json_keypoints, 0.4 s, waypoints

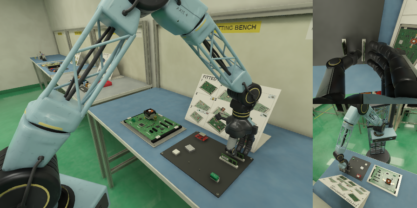R 546 -501 34, 9 -6 -99, 84 -53 10, 16, tips 0 -20 176, 30 18 178, 0 18 178, -30 18 178. Base. Camera -105 -378 527, 86 30 -41, 31 -95 -5
{"arm": {"points": [535.9, -494.3, 153.6, 531.5, -491.5, 32.4, 561.3, -510.6, 36.1], "thumb": [0.0, -20.4, 176.0], "index": [30.3, 18.3, 178.1], "middle": [0.0, 18.4, 178.2], "ring": [-30.3, 18.4, 178.1]}, "base": [0.0, 0.0, 0.000]}

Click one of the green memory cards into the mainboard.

{"arm": {"points": [535.4, -493.5, 153.6, 536.2, -494.5, 33.0, 556.3, -507.3, 35.6], "thumb": [0.0, -14.1, 176.0], "index": [30.3, 11.8, 178.1], "middle": [0.0, 11.9, 178.2], "ring": [-30.3, 12.0, 178.1]}, "base": [0.1, 0.0, 0.000]}
